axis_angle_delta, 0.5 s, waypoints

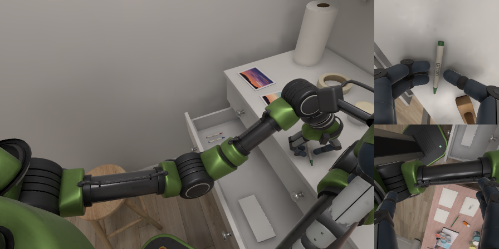R 255 -289 1091, -23 11 -97, 86 -44 -25, 126, tips 0 -75 146, 12 74 147, -12 74 147. L 568 -292 781, 0 -1 -100, 30 -95 1, 19, tips 0 18 130, 12 -18 131, -12 -18 131. Camera 117 -207 1361, 53 42 -74, 48 -87 -15

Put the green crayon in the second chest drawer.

right position: 0.0 0.0 0.0
left position: 0.0 -0.1 0.0; gripper: 0.6; thumb: 0.0 -0.7 0.0; index: 0.0 0.8 0.0; middle: 0.0 0.8 0.0
